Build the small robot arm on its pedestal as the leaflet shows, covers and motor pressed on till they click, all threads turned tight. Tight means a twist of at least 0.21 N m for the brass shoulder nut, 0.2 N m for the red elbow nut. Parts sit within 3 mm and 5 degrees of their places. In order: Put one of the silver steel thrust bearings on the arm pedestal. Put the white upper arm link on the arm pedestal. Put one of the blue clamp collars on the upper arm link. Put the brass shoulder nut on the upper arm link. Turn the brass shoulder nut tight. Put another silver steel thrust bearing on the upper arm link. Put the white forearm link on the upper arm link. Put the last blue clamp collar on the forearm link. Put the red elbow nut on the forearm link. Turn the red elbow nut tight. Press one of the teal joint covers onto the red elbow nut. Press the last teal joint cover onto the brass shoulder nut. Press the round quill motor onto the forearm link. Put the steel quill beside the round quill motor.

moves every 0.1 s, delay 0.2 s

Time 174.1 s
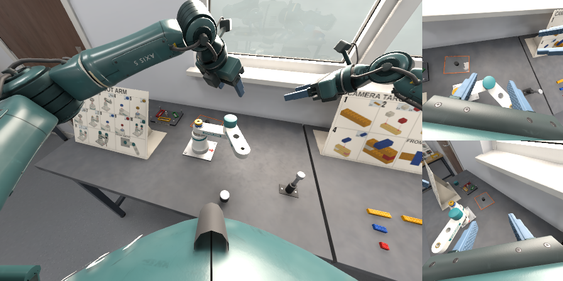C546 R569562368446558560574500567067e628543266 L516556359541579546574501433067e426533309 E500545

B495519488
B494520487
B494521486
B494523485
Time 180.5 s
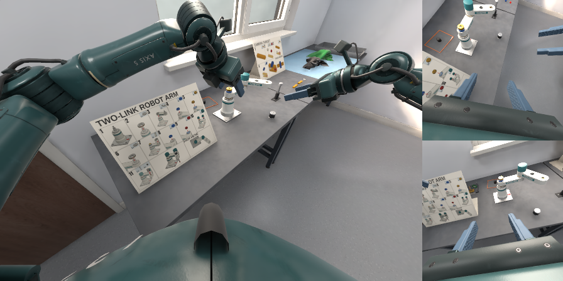C546 R569562368446558560574500567067e628543266 L516556359541579546574501433067e426533309 E500545

B497513492
B497511493
B498509494
B498508495
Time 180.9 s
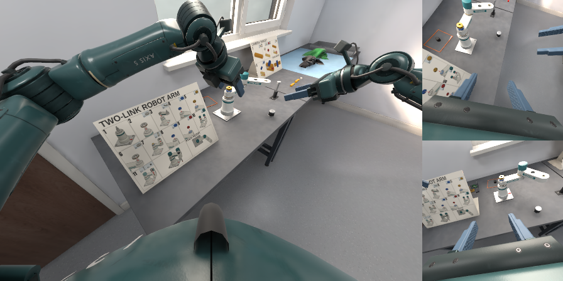C546 R569562368446558560574500567067e628543266 L516556359541579546574501433067e426533309 E500545

B498507495
B498505496
B499504498
B500502499
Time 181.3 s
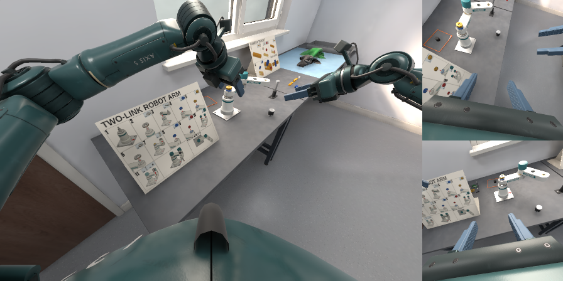C546 R569562368446558560574500567067e628543266 L516556359541579546574501433067e426533309 E500545

hold
hold
hold
hold
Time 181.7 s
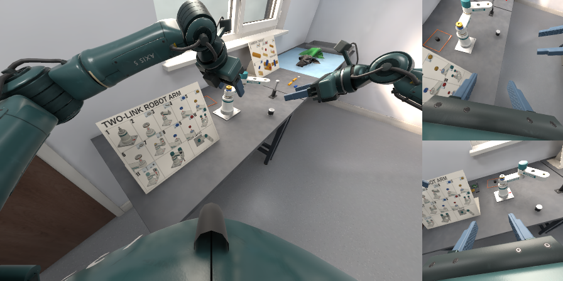C546 R569562368446559560574500567067e628543266 L516556359541579546574501433067e426533309 E500545

hold
R500503500e500503500 L500503500e500503500
R500511500e500511500 L500511500e500511500
R500519500e500519500 L500519500e500519500
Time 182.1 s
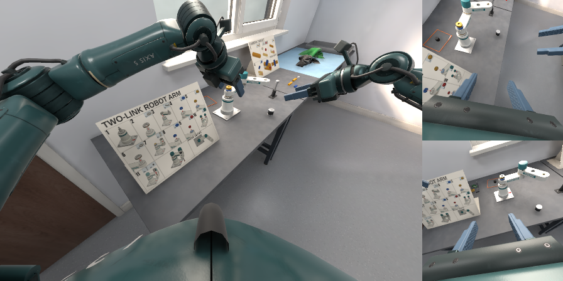C546 R569562368446558560574500567067e628543266 L516556359541579546574501433067e426533309 E500545

R500524500e500522500 L500523500e500523500
R500524500e500523500 L500524500e500523500
R500519500e500522500 L500520500e500521500
R500513500e500516500 L500514500e500515500
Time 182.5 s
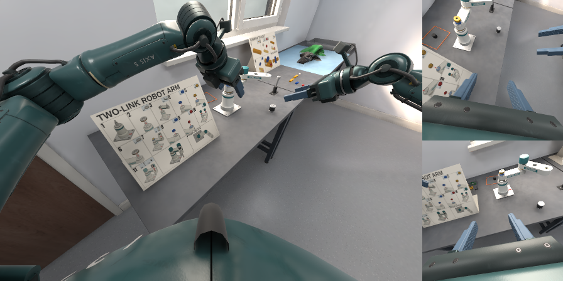C546 R569563367446559560574500567067e628542266 L516556359541579546574501433067e426532309 E500545

hold
hold
R500500500 L492496502500500500503
L483493505
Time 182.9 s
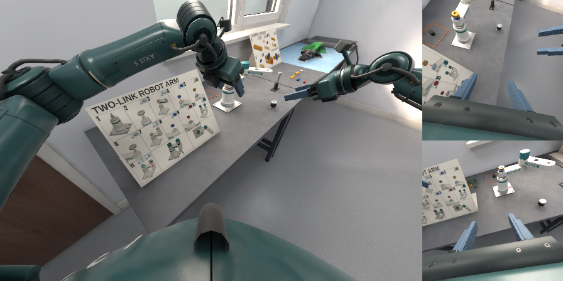C546 R569562368446558560574500567067e628543266 L516556359541579546574501433067e426534309 E500545

L471488508500501500500
L462484510
L454483512501501499500
L451486513
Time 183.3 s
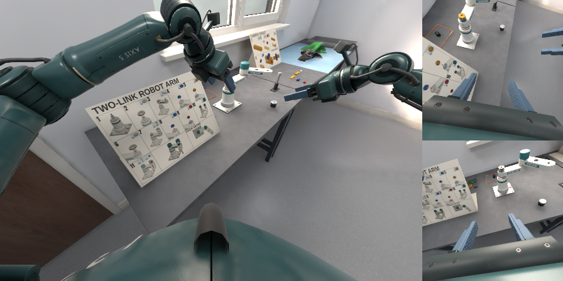C546 R569562368446558560574500567067e628543266 L506552361541579546574501432070e421533307 E500545

L450489513500501500500
L451490513500502500500
L449493513
L448496514500501499500
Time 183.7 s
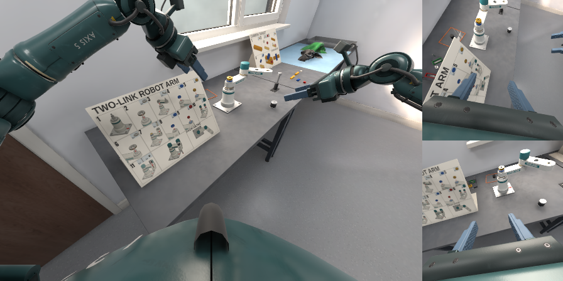C546 R569562368446558560574500567067e628543266 L482545368543578546572501431070e405533301 E500545

L449498514500501499500
L449500514
L449501513501501500500
L449501513
